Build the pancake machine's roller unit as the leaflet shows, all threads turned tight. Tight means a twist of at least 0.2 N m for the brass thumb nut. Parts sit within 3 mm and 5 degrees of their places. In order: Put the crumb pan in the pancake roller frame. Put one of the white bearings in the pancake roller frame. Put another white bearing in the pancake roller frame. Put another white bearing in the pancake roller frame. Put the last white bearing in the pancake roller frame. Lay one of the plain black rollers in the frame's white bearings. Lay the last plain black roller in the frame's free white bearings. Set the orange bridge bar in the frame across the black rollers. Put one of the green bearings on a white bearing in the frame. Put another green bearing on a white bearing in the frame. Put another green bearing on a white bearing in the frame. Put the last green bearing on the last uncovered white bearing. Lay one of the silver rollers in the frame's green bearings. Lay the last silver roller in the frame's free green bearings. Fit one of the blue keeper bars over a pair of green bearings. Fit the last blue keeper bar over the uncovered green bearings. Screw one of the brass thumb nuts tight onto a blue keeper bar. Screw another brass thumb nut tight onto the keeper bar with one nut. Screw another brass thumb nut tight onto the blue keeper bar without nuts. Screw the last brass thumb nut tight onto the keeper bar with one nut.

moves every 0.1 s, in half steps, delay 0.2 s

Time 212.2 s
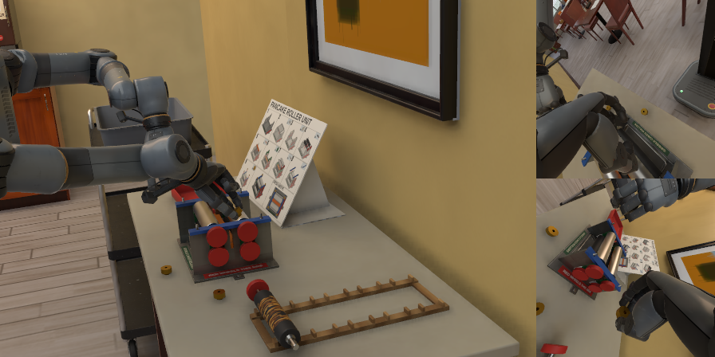C518 R472621579556583505505491599017t516530623i525564624m506563624r486543556e388563486 L429621627514595529498471596020t517479608i526429609m506456575r487460567e379559710

R533504585513544540500t500513496i500495499m500491495 L499530618487458504500
R536504589517544540500t500515496m500490496 L500530624484456503500
R535506585521544537500t500516495i500494499 L498532624484456503500
R531508572522540531500m500490496 L497532622486456500500e423468524
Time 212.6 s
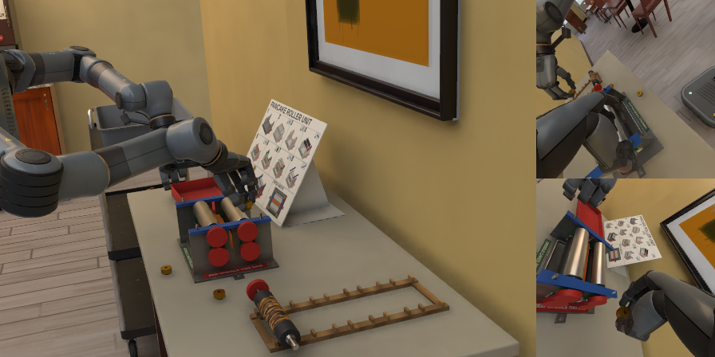C518 R478622596531595500536489593017t516530623i525564624m506563623r486543556e400575499 L429627651504597522471480594020t517479608i526429609m506456575r487460567e361557722

R524512557519534525500 L497530622486456500500e435466513
R514518534513520514500e510520535 L495530623486456498500e441470510
R506522513507508505500e500510514 L495530621485456497500
R502512502t502513497i500496499m500491496 L495528611487460496500
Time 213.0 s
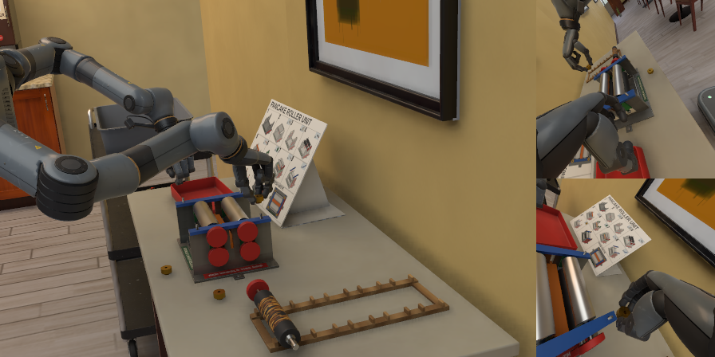C518 R483625611509599508562488577017t515530623i525564624m506563623r486543556e409583516 L428634678498599510441490580020t517479608i526429609m506456575r487460567e343551727

Rt501510498i500498499m500493497 L495524596491466495500
R500500500 L498516567493476497500
Ri500497499 L497510541496486499500
Rt501511497 L499504518500494498500
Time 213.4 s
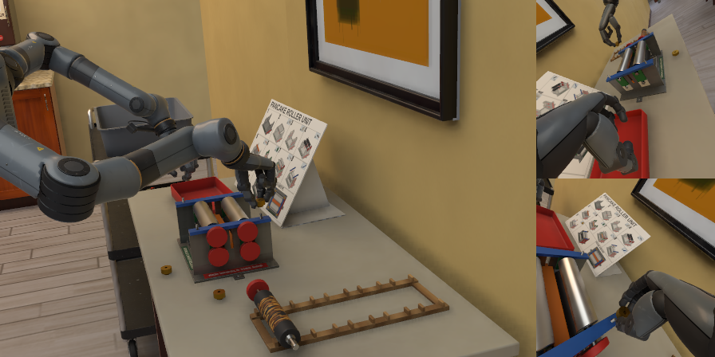C518 R484627612509599510564487576017t516530623i525564624m506563623r486543556e409584517 L427639701499600500421499561020t517479608i526429609m506456575r487460567e334547728

hold
hold
hold
R498500500
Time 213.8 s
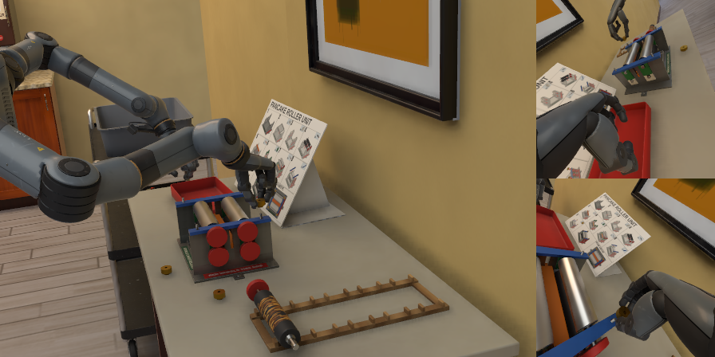C518 R484627612509599510564487576017t516530623i525564624m506563623r486543556e409585518 L427640704500600499418501557020t517479608i526429609m506456575r487460567e333547728

R500504500501500504500
R502512502500500510500
R502516502500500512500 L500500500
R502516502499500508500
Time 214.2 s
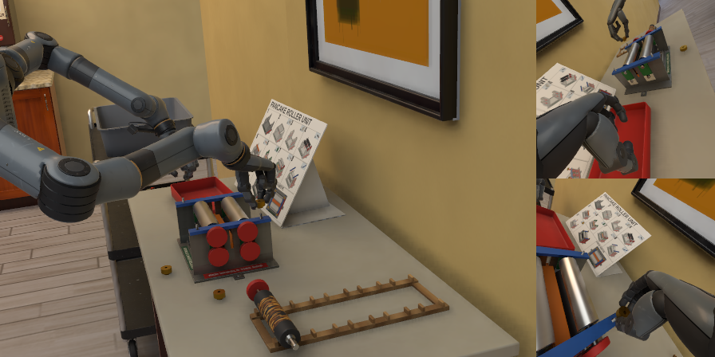C518 R484628612507599510564488576017t516530623i525564624m506563623r486543556e409585518 L427640704500600499418501558020t517479608i526429609m506456575r487460567e333547728

R502514500499486504500
R500510498500458502500
R502506498500438502500t501512497
R504502497500432500500t502514496i500496499m500491496
